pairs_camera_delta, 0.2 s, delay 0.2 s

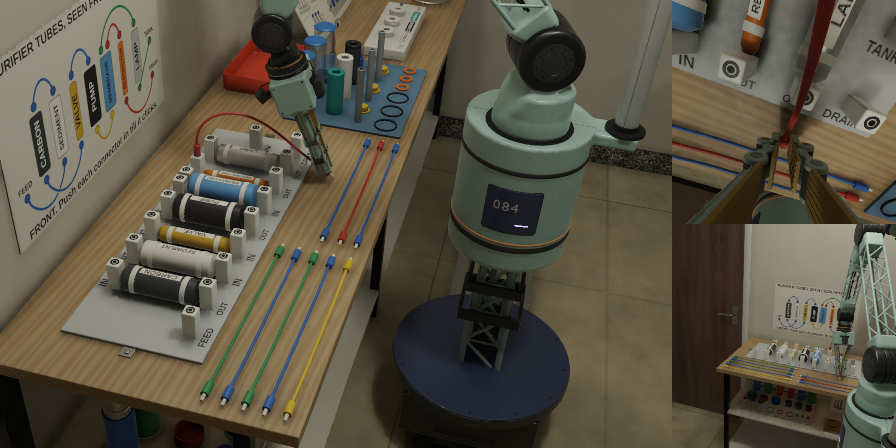R -30 -140 1920, 29 78 56, 3 -59 80, 13. Base. Camera 1075, 5 -81 -59

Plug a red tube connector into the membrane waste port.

position x=-12 y=-36 z=-28 rotation rx=+0.0 ry=+0.1 rz=-0.1 grip=-13
